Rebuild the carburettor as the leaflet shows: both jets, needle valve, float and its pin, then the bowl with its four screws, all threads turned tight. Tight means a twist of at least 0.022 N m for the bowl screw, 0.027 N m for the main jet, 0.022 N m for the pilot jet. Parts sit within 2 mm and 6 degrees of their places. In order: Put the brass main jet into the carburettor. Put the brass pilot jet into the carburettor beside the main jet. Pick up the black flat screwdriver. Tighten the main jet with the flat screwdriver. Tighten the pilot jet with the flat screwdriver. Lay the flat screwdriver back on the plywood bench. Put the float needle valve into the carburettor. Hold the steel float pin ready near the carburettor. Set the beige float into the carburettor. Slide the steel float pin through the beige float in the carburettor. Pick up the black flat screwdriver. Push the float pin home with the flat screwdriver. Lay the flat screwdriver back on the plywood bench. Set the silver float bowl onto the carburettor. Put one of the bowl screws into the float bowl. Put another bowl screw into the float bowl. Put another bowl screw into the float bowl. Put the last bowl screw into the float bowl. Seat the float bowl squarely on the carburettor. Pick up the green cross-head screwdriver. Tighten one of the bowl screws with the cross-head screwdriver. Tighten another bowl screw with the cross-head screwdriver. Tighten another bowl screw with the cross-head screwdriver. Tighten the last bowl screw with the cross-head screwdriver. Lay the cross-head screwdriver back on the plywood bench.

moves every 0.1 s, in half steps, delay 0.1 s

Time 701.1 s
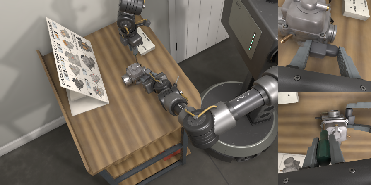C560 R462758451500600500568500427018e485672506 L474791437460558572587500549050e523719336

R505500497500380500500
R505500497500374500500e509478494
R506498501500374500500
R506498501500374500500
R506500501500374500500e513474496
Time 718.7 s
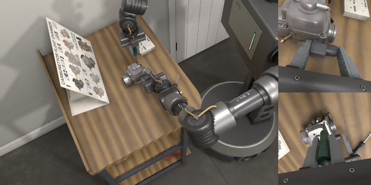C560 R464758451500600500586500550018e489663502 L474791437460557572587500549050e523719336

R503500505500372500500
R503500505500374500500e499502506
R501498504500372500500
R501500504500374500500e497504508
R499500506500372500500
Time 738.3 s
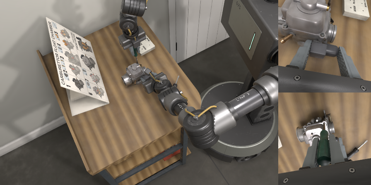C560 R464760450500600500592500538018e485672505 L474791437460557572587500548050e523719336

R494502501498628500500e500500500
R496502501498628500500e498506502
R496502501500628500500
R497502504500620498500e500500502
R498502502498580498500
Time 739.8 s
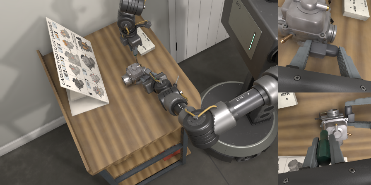C560 R462758451500600500567500425018e487669505 L474791437460557572587500549050e523719336

R505498497500376500500
R506500499500374500500
R506500501500372500500
R506500501500372500500
R506498503500374500500
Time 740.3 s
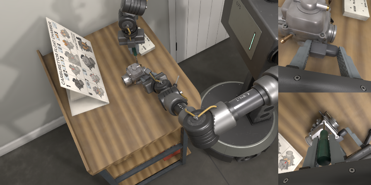C560 R463758450500600500598500521018e489665503 L474791437460557572587500549050e523719336

R506498503500374500500
R503500505500374500500e506490501
R501500504498374502500e499502508
R501498504498372500500
R501498506500372500500e499504508
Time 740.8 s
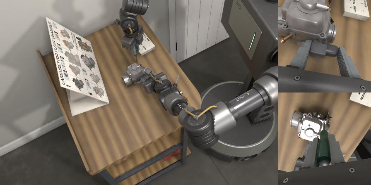C560 R464758451500600500539500592018e490663503 L474791437460557572587500549050e523719336

R501498506500372500500
R499500506500374500500e499504508
R497500506500372500500
R497500504500372500500e497504506
R495500503500372500500
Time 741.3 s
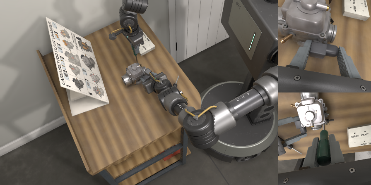C560 R464758453500600500429500571018e490663504 L474791437460557572587500549050e523719336

R495500503500374500500e495506505
R494500501500372500500
R494500499498374500500e500500500
R494498499500380500500e498506502
R498498500500420500500
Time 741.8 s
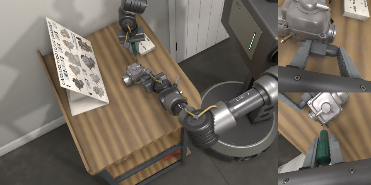C560 R463758453500600500402500482018e490663504 L474791437460557572587500549050e523719336

hold
R500502500
R500502500500500500500
hold
R500502500
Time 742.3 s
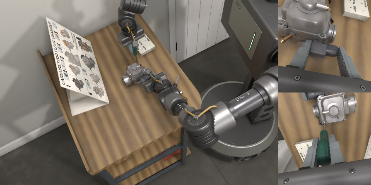C560 R462758453500600500414500449018e489664504 L474791437460557572587500549050e523719336

R500506500
R500510500
hold
hold
hold
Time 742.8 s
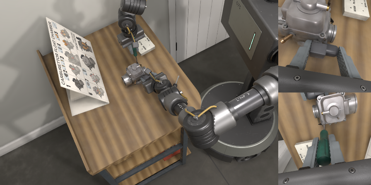C560 R462760453500600500414500450018e489665504 L474791437460557572587500549050e523719336

R504500501500546500500
R506502501500594500500
R508502501500624500500
R506502499498626500500
R506502499498626500500
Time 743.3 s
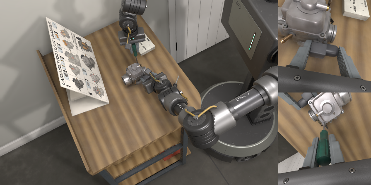C560 R463760453499600500400499508018e487669506 L474791437460557572587500548050e523719336

R507502497498626498500
R505502495498628498500e494514501
R505502495498628498500e499502496
R503502492500628498500
R503502492500626500500e499504496
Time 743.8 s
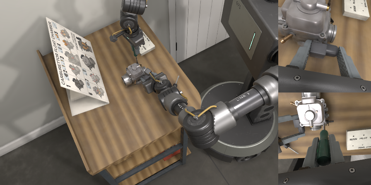C560 R464760452500600500449500586018e485672507 L474791437460557572587500548050e523719336

R501502494498626500500e499504496
R501502494498628500500e503496496
R499502494498630498500e501500496
R497502493498626498500
R497502495498626498500e499502496
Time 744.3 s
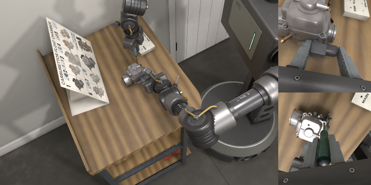C560 R464760451500600500552500586018e486672506 L474791437460557572587500548050e523719336

R497502495498626500500
R496502497498628500500e501498496
R496502497500628498500e499502496
R494502499498628498500e500500498
R496502501498628500500e500500502
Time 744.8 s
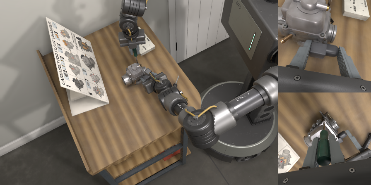C560 R463760450500600500599500485018e485672505 L474791437460557572587500548050e523719336

R495502503498628500500
R497502504498620500500
R498502502498580498500
hold
hold
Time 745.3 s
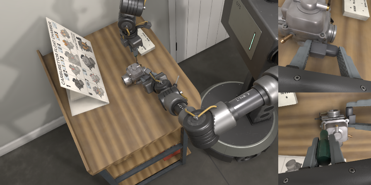C560 R462760451500600500552500414018e484674506 L474791437460557572587500548050e523719336

R502500498500500500500
R502496498e505488497
R500490498e509480497
R500488500e509478497
R500490500498492500500e508480499
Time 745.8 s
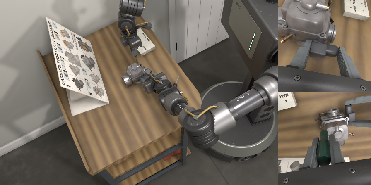C560 R462759451500600500551500414018e485672505 L474791437460557572587500548050e523719336

R502494500500452500500
R503498496500408500500
R503498496500380500500
R505500497500374500500
R506498499500374500500
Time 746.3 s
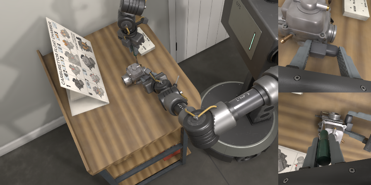C560 R462758450500600500586500449018e487668504 L474791437460557572587500549050e523719336

R506498501500372502500
R506500501500374502500e514474492
R506500503500372500500
R506498503500374500500e504490499
R504498503500374500500
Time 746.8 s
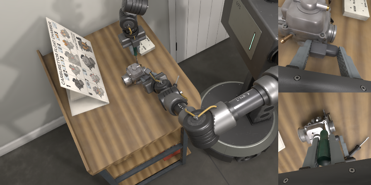C560 R464758451500600500586500551018e490663502 L474791437460557572587500549050e523719336

R501500504500376500500e499502506
R501500506500374500500
R501500506500374500500e498504510
R499498506500372500500
R499500506500374500500e496506509
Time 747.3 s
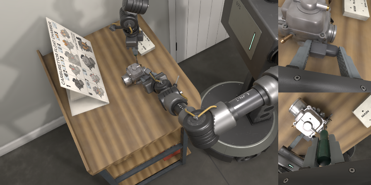C560 R464758452500600500486500599018e490663504 L474791437460557572587500549050e523719336

R497500506500372500500
R497500504500372500500e497506508
R495498503500372500500
R496500501498372500500e497506506
R496500501500372500500
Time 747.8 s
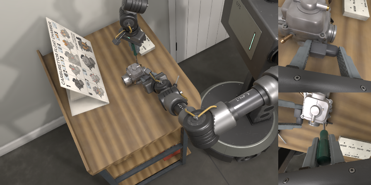C560 R464758453500600500411500545018e490663504 L474791437460557572587500549050e523719336

R496500499500372500500e500500498
R494498499500380500500e496506499
R496500499500422500500
R498500500500466500500
hold
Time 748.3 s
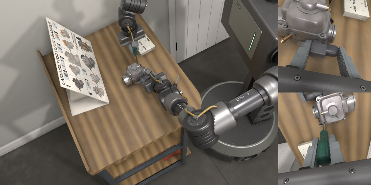C560 R462758453500600500413500451018e489664504 L474791437460557572587500549050e523719336

R502500500
R500502500
R500504502
R500506500
R500508500
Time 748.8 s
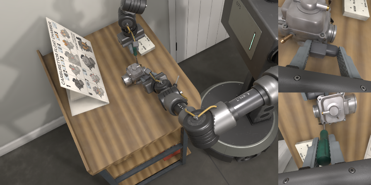C560 R462759453500600500414500450018e489664504 L474791437460557572587500549050e523719336

R500506500
hold
hold
R502496500
R502492500
R502488500
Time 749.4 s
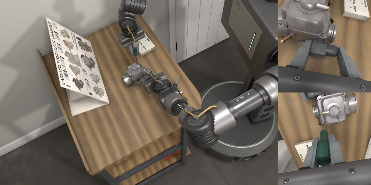C560 R462760453500600500414500450018e489665504 L474791437460557572587500549050e523719336

R500488500
R500476500
R500466500
R500470500
hold
